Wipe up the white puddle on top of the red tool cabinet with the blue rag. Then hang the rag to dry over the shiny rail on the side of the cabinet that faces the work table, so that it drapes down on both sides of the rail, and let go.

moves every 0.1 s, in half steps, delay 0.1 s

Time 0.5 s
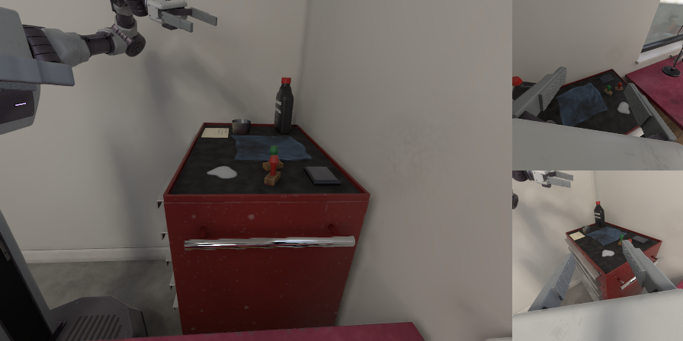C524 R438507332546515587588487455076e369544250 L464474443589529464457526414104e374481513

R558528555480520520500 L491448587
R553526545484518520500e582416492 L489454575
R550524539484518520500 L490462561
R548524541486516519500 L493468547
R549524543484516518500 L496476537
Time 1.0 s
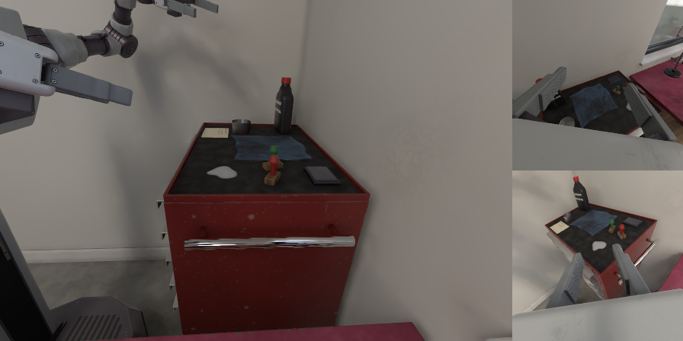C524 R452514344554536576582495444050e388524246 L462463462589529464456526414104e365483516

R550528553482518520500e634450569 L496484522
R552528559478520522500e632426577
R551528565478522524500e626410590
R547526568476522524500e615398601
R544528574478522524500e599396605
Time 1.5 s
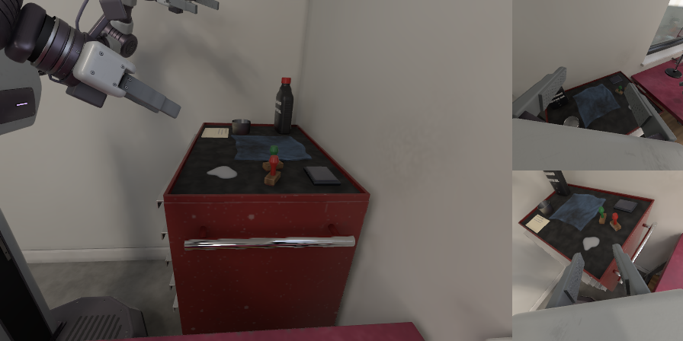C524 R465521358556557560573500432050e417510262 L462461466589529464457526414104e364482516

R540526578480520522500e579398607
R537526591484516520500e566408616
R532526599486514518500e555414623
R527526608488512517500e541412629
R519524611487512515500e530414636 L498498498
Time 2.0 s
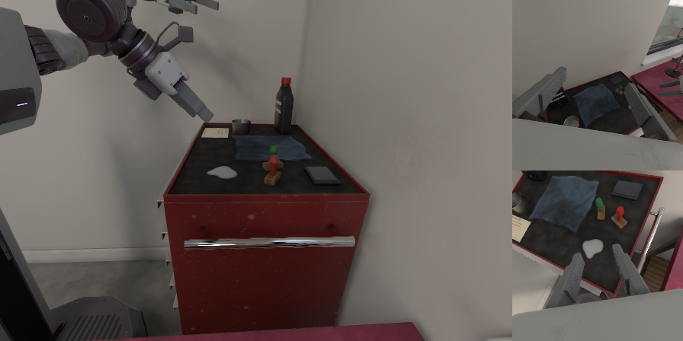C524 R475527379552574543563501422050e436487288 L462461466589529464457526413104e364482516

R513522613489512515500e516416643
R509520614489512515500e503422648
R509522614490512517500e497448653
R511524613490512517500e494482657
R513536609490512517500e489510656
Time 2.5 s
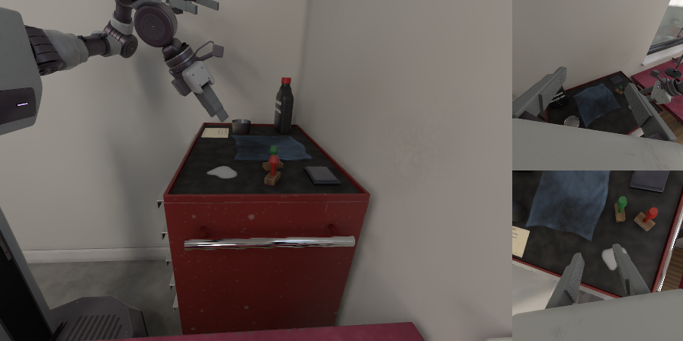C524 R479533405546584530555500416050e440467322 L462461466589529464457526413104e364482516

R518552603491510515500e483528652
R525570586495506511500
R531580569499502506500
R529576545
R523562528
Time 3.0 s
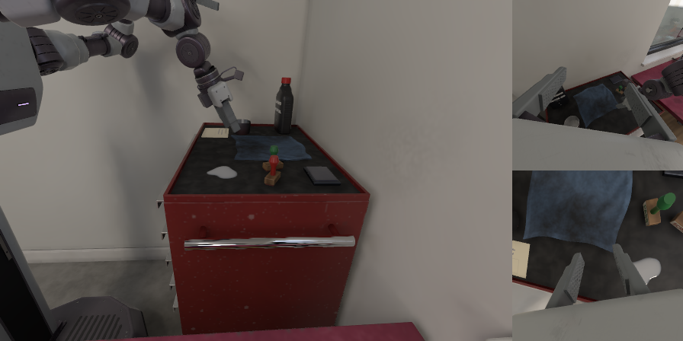C524 R486547426540589521549499413050e437473353 L462461467589529464457526413104e364482516

R511538513
hold
R496502500
hold
R496500498
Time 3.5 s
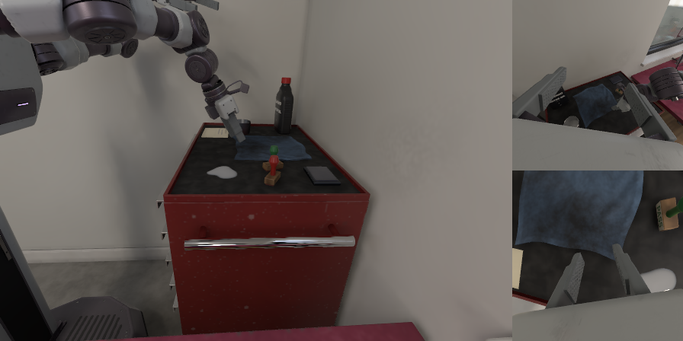C524 R489554429539589522550500413050e436480358 L462461466589529464457526414104e364482516

hold
L498498496
R494498497 L497496494
R493498495
L495496494
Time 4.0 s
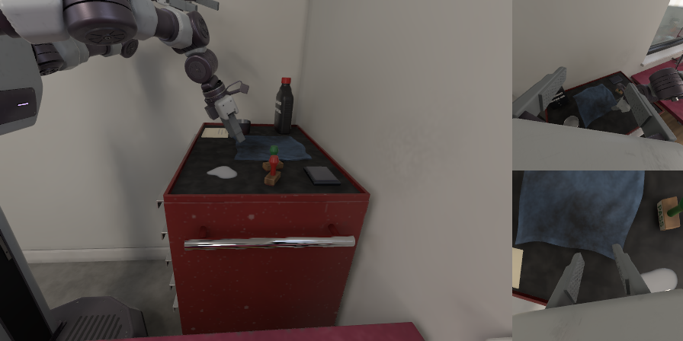C524 R489554429539589522550500413050e436480358 L462461466589529464457526414104e364482516

hold
hold
hold
R506512501
R515526505 L498498496
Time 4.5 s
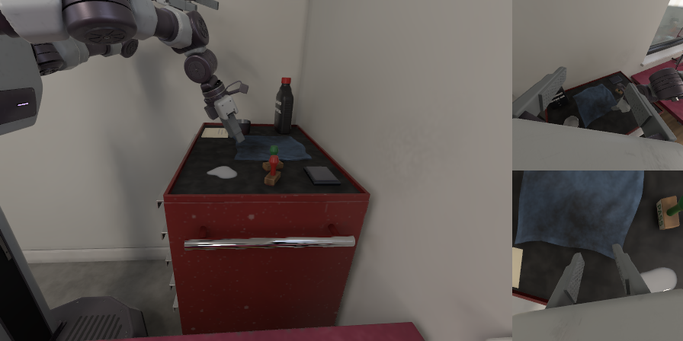C524 R489554429539589522550500413050e437480358 L462461466589529464457526414104e365482515

R523540508
R525542510
R525544510
R521536508
R512522503
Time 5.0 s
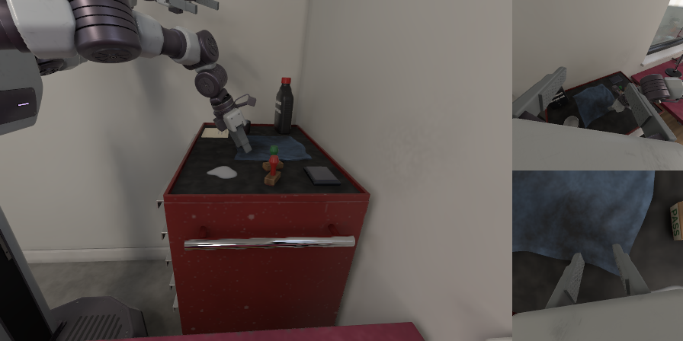C524 R495564431539589522550500413050e435487364 L462461466589529464457526414104e365482515

R502506498502502498500
R498498496
hold
R498500496500500500500
hold
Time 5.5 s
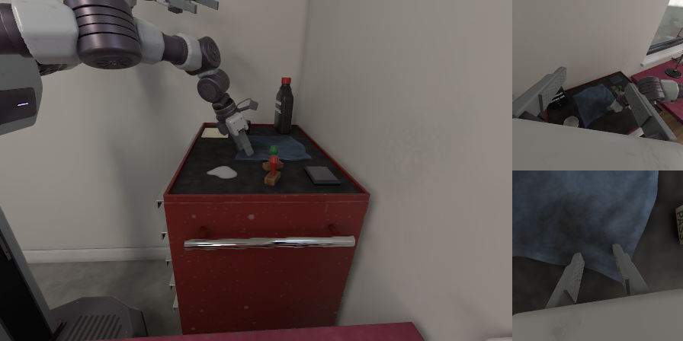C524 R496566432540589523549500413050e435489365 L462461466589529464457526414104e365482515

R496502496
R496506496
R496510496
R496498496
hold
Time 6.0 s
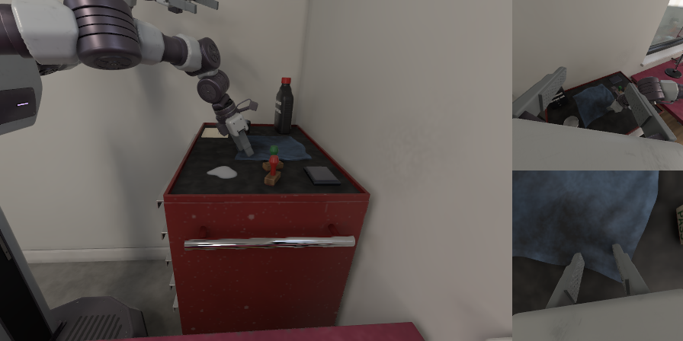C524 R496566432540589523549500413049e435490365 L461460466589529464457526414104e365482515

hold
hold
hold
R498498496
R498500498500500500490
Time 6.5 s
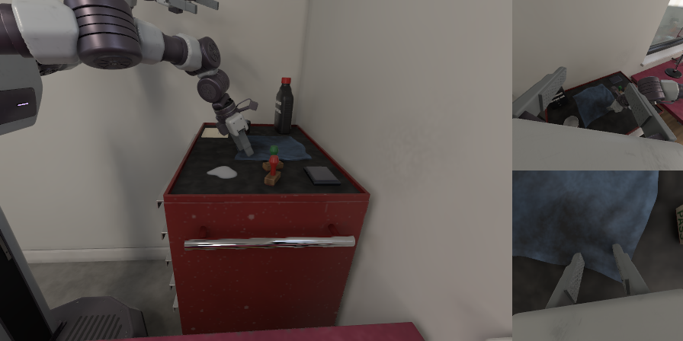C524 R496566432540589522549500413050e435489365 L462461466589529464457526414104e365482515

R498502498500500500490
R498504498500500500490
R500504498500500500490
R500504498500500500490
R500506498500500500490
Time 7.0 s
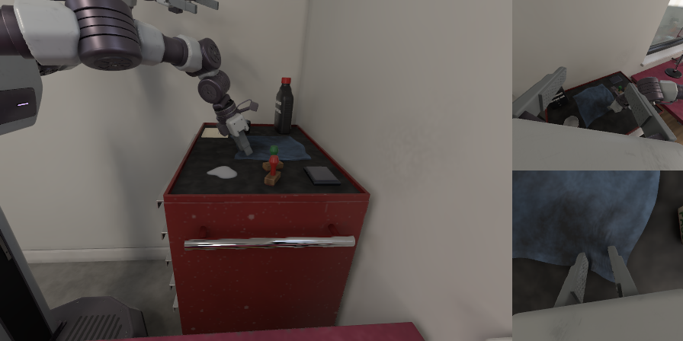C524 R496567432540589522549500413035e434490366 L462461466589529464457526414104e365482515

R500506498500500500490
R500504498500500500490
R498502496500500500490
R498502496500500500492
R496496496500498500494
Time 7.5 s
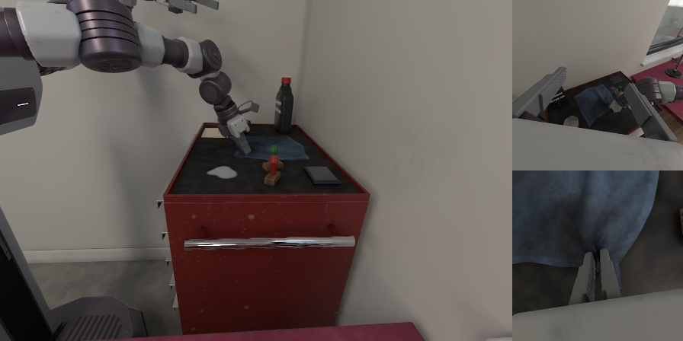C524 R497568432540589522549500413008e434491367 L462461466589529464457526414104e365482515

R496478498502496498500
R494454501502494498500
R492426503504490496500
R486406505504488496500
R479396508504488496500
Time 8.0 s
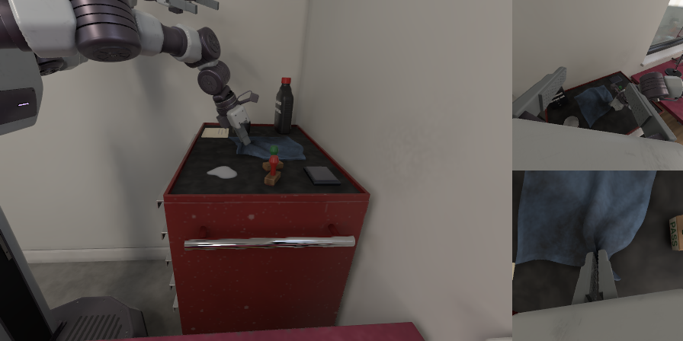C524 R497561433540588524552500415006e434486365 L462461466589529464457526414104e365482515

R471394509504490496500
R463396514503492494500
R459396512505492493500
R457398514506492495500
R457398512506492495500
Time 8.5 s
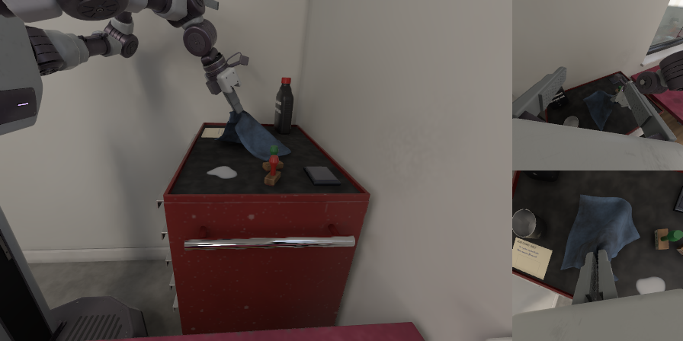C524 R489534436542585531560500420006e433471360 L462461466589529464457526414104e365482515

R459404512504492496500
R461410512504492496500
R467426509502492496500
R477448506
R488474501502498498500
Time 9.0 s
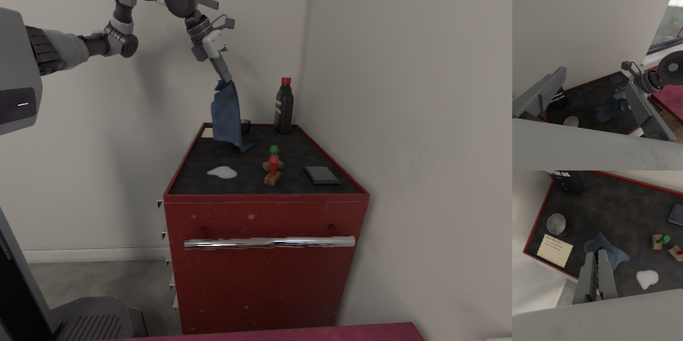C524 R481513440543583536564500423006e429458358 L462461466589529464457526414104e365482515

R494490499
hold
hold
hold
hold
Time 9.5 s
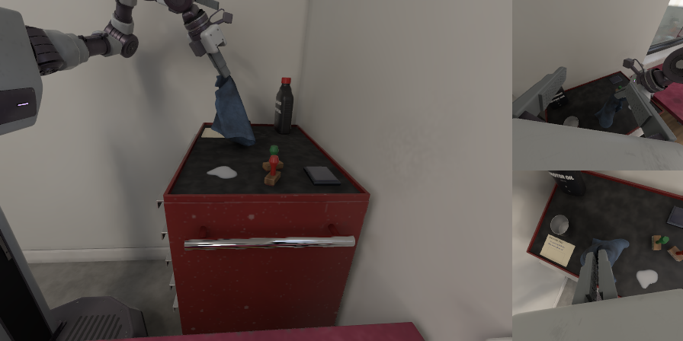C524 R480511440544582537565500424006e428456357 L462461466589529464457526414104e365482515

hold
hold
hold
hold
hold
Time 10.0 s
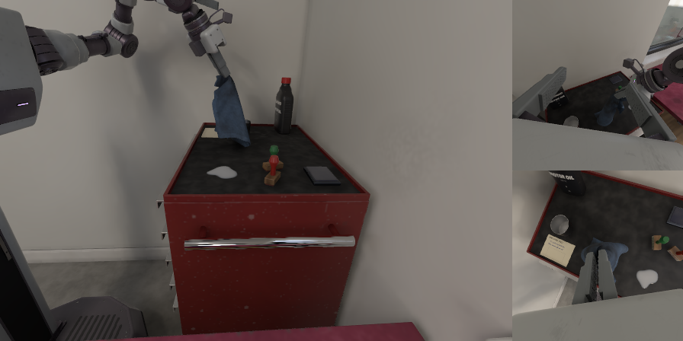C524 R480511440544582537565500424006e428456357 L462461466589529464457526414104e365482515

hold
hold
hold
hold
hold
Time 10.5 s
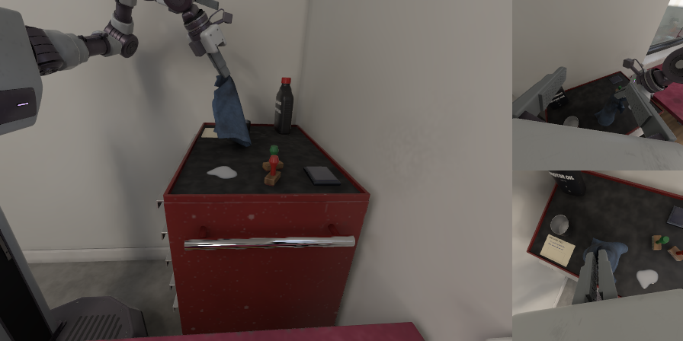C524 R480511440544582537565500424006e428456357 L462461466589529464457526414104e365482515

hold
hold
hold
hold
hold
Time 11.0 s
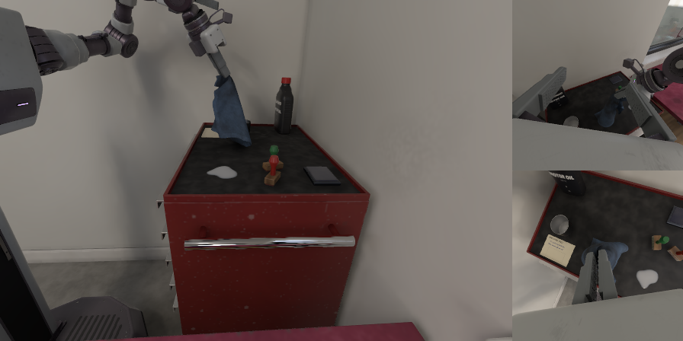C524 R480511440544582537565500424006e428456357 L462461466589529464457526414104e365482515

hold
hold
hold
hold
hold
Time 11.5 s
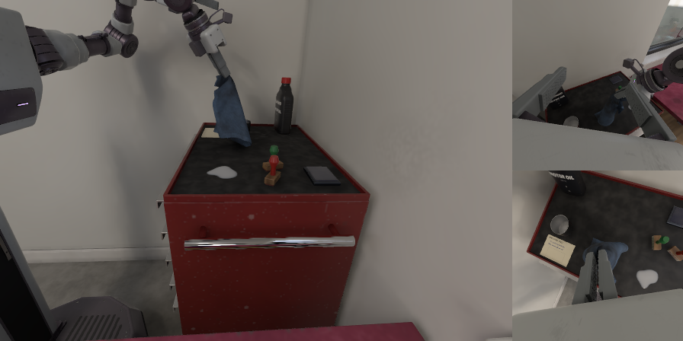C524 R480511440544582537565500424006e428456357 L462461466589529464457526414104e365482515

hold
hold
hold
hold
hold
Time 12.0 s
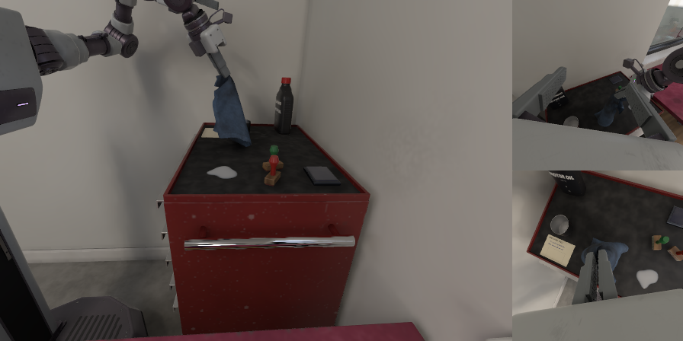C524 R480511440544582537565500424006e428456357 L462461466589529464457526414104e365482515

hold
hold
hold
R495518486498502502500
R491540475498504504500
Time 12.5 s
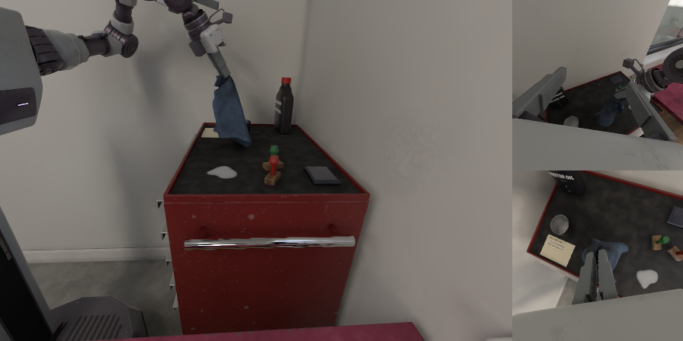C524 R480511440544582537564500424006e428456357 L462461466589529464457526414104e365482515

R490568459497508506500
R489588447497512506500
R486602439495514509500
R484606437493516509500
R482606438493516509500
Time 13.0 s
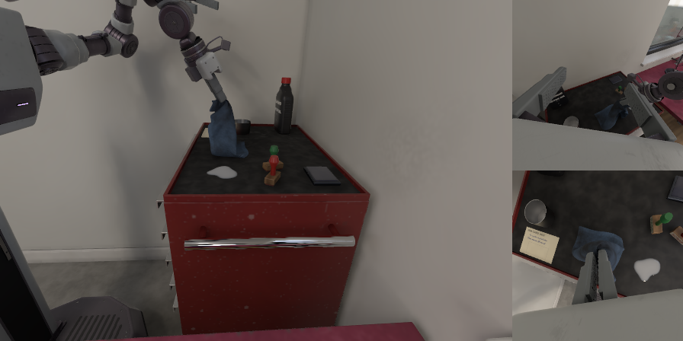C524 R478530430542586530558501418006e434464350 L462461466589529464457526414104e365482515

R482606438493516509500
R484604437495516509500
R484604437495516509500
R487594435495512509500e517548470
R493576434497508506500e515538464
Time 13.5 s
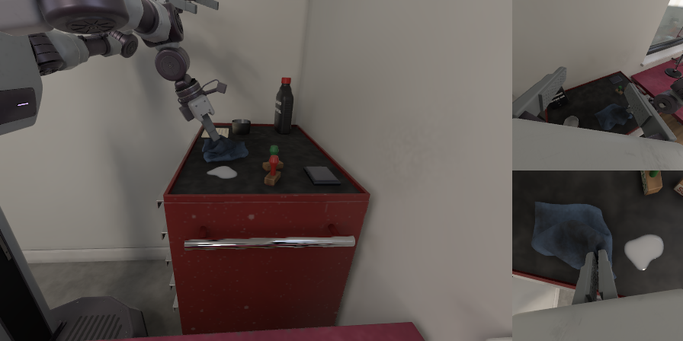C524 R474556416539590521547500411006e441478343 L462461466589529464457526414104e365482515

R499554428e515532446
R502536421
R506518415
R505506413
R505502413
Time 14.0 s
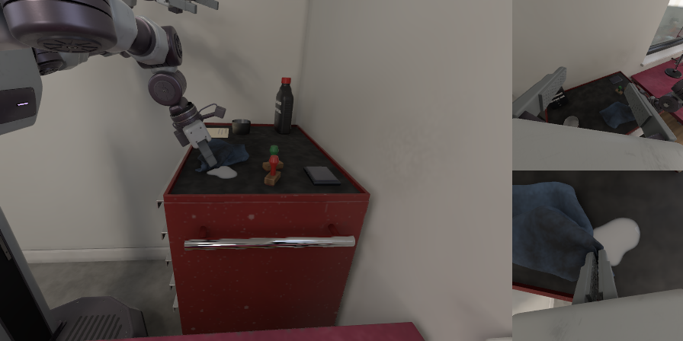C524 R475566398538591519544501410006e444485329 L462461466589529464457526414104e364482516

R505502413
R512502416
R519500426
R532498459
R540498498
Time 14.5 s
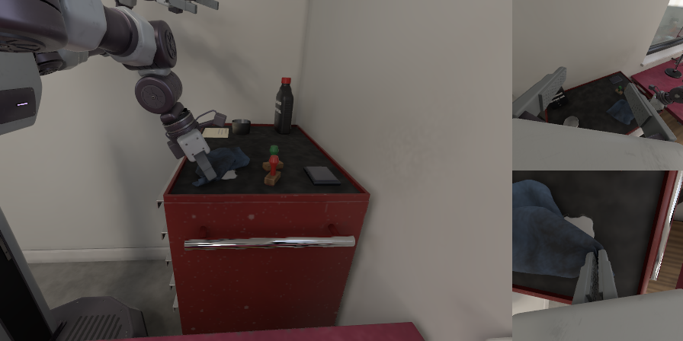C524 R478566379538591519544501410006e443485310 L462461466589529464457526414104e364482516

R530500541
R511500571
R496500585
R490498585
R490498583
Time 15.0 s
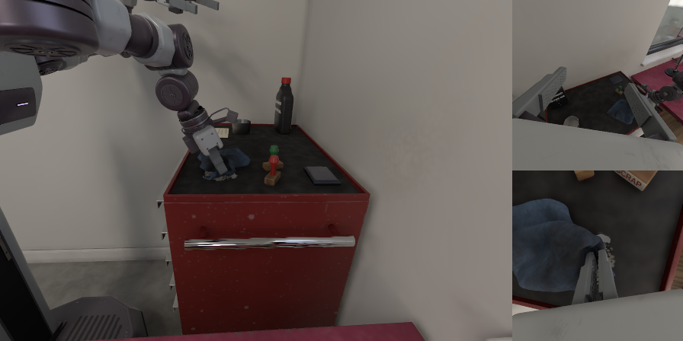C524 R482566392537591519544500410006e444486319 L462461466589529464457526413104e364482516

R496498579e495496589
R518500559
R537500528
R540498482
R529500445
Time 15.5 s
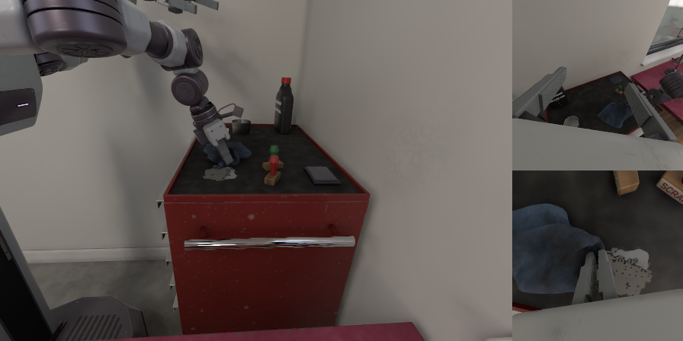C524 R486566406537591519544500410006e443486336 L461461466589529464457526413104e365482515

R516500418
R509500409
R505498409
R504494415
R497470430500500498500
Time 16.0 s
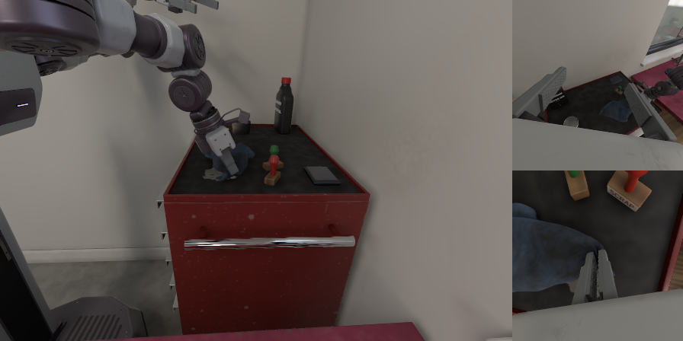C524 R490566387538591519544500410006e444486320 L462460465589529464457526414104e365482515

R493442446502500496500
R485408467501500494500
R480390482503500494500
R477378488503500494500e478424482
R479378486503502494500e468408483
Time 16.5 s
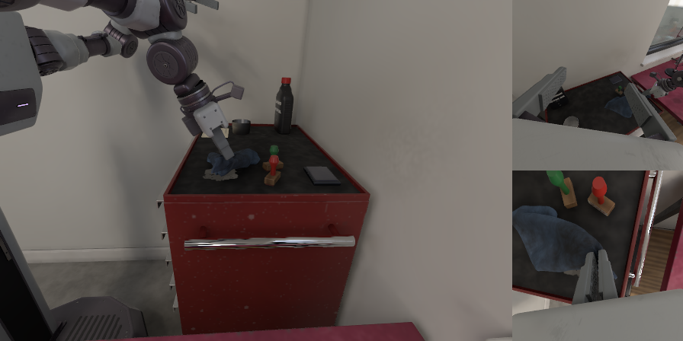C524 R487549378541589521545500411006e441477307 L462461466589529464457526414104e365482515

R484380478503502494500e464410479
R489382469503502494500e459420470
R496386456503502494500e454426464
R501390446503502492500e452434461
R508394437503504492500e451446455
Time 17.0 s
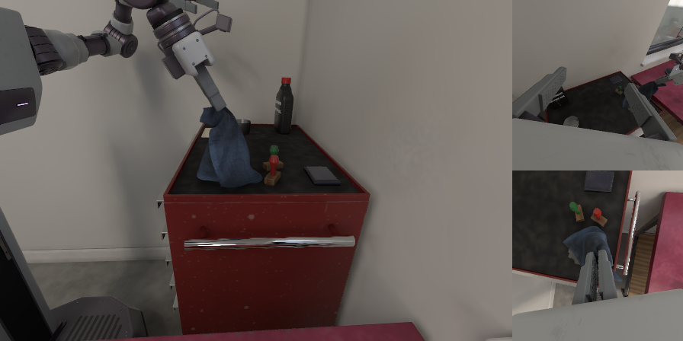C524 R485521371547586523544500410006e431457300 L462461466589529464457526414104e364482516

R515402430503504492500e447450455
R534426420503504494500e457468456
R552452412e472492459
R567486411502502498500
R572510416
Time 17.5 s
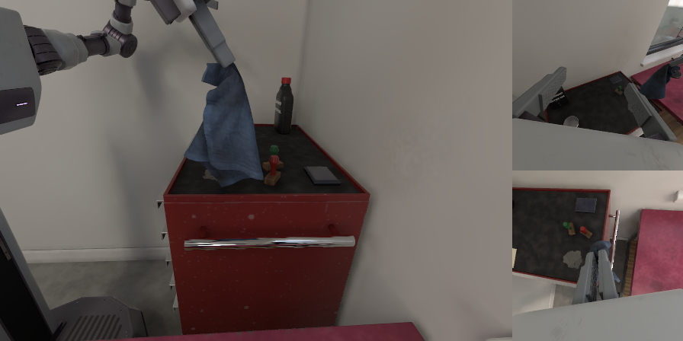C524 R492503353551582524542500409006e420447289 L461461466589529464457526414104e364482516

R563520431
R547516449
R523506474
hold
R498498496
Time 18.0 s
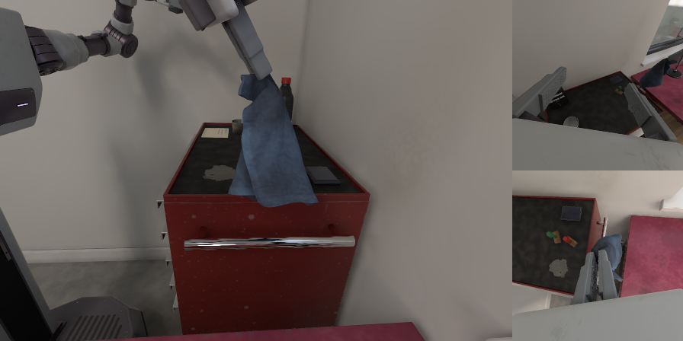C524 R505506341552582524542500409006e421453284 L462461466589529464457526414104e364482516

hold
hold
hold
hold
R496498498
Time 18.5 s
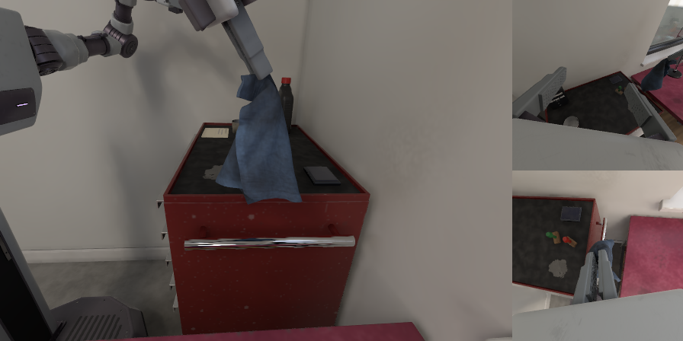C524 R505506341552582524541500409006e421453284 L462461466589529464457526414104e364482516

hold
hold
hold
hold
hold
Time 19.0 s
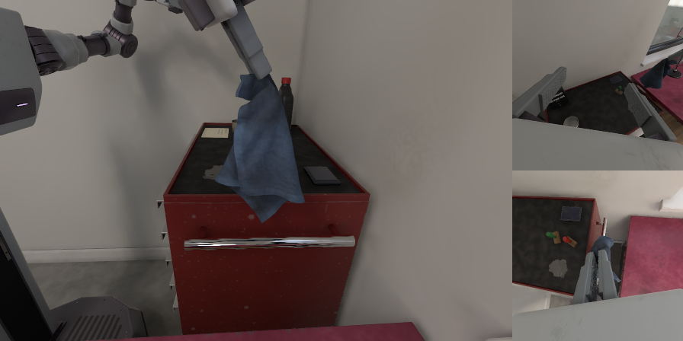C524 R504506341552582524541500409006e421453284 L462461466589529464457526414104e364482516

hold
hold
hold
hold
hold
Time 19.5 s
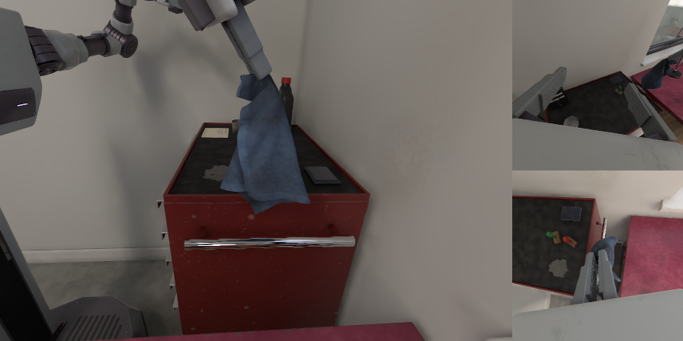C524 R504506341552582524541500409006e421453284 L462461466589529464457526414104e364482516

hold
hold
hold
hold
hold
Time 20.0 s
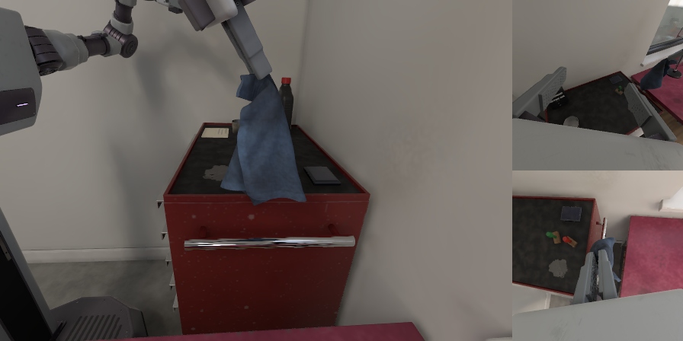C524 R504506341552582524541500409006e421453284 L462461466589529464457526414104e364482516

hold
hold
hold
hold
hold
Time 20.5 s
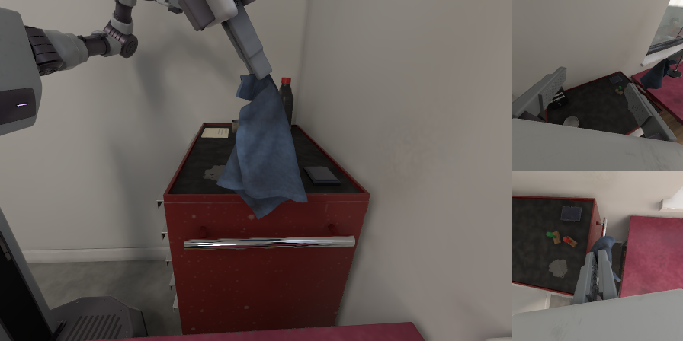C524 R504506341552582524541500409006e421453284 L462461466589529464457526414104e364482516

hold
hold
hold
hold
hold
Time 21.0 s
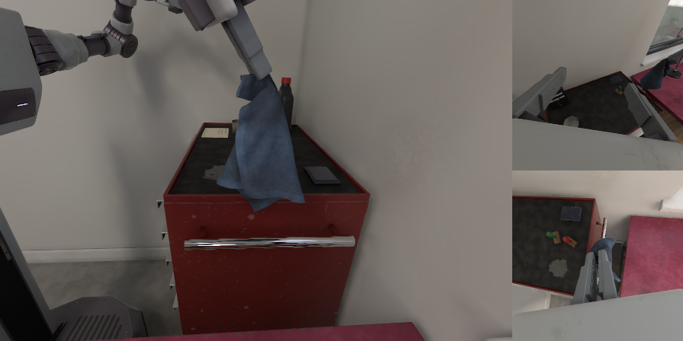C524 R504506341552582524541500409006e421453284 L462461466589529464457526414104e364482516

hold
hold
hold
hold
hold
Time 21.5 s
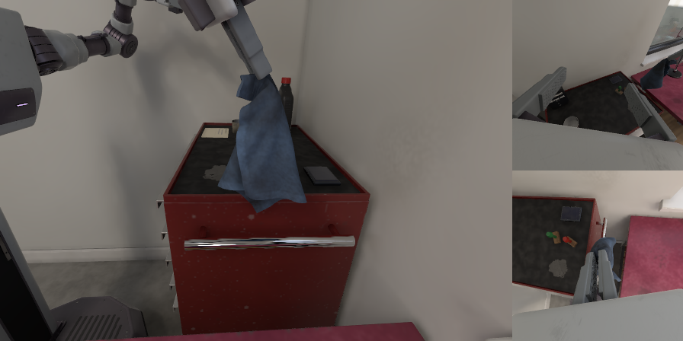C524 R504506341552582524541500409006e421453284 L462461466589529464457526414104e364482516

hold
hold
hold
hold
hold
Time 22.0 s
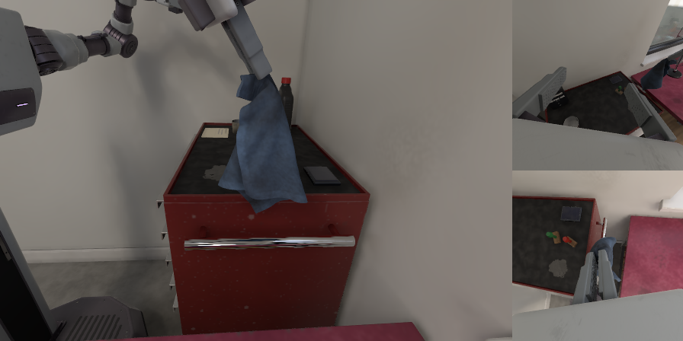C524 R504506341552582524541500409006e421453284 L462461466589529464457526414104e364482516

hold
hold
hold
hold
hold
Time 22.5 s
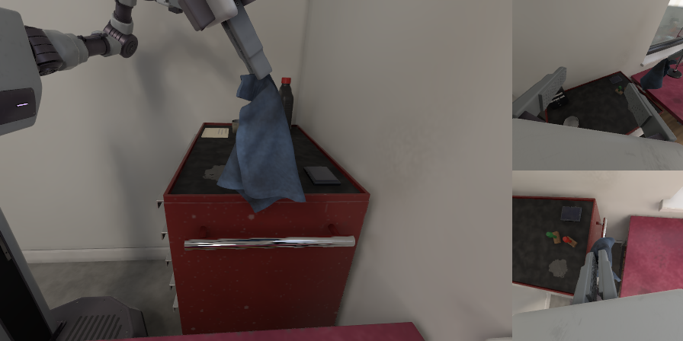C524 R504506341552582524541500409006e421453284 L462461466589529464457526414104e364482516

hold
hold
hold
hold
hold
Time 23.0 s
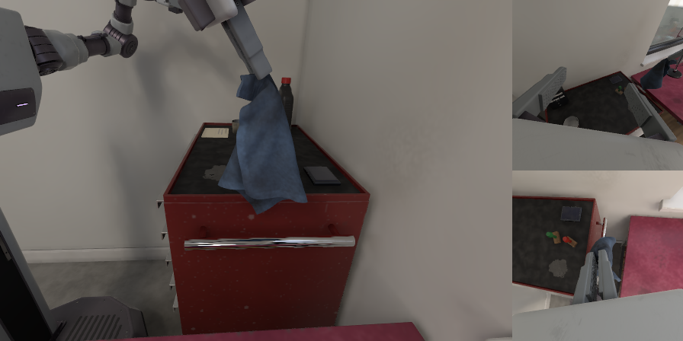C524 R504506341552582524541500409006e421453284 L462461466589529464457526414104e364482516

hold
hold
hold
hold
hold
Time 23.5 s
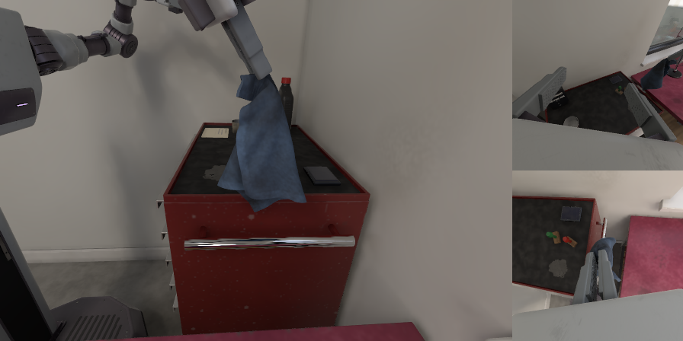C524 R504506341552582524541500409006e421453284 L462461466589529464457526414104e364482516

hold
hold
hold
hold
hold
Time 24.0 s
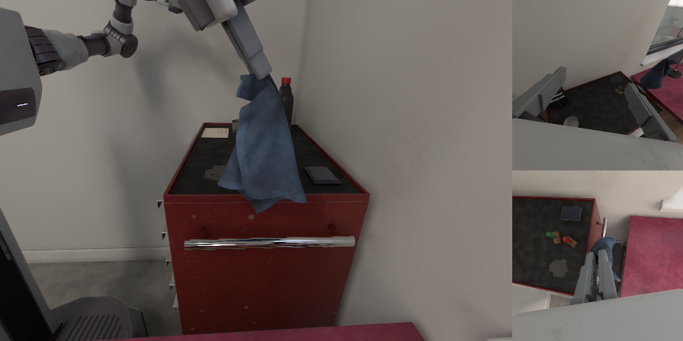C524 R504506341552582524541500409006e421453284 L462461466589529464457526414104e364482516

hold
hold
hold
hold
hold
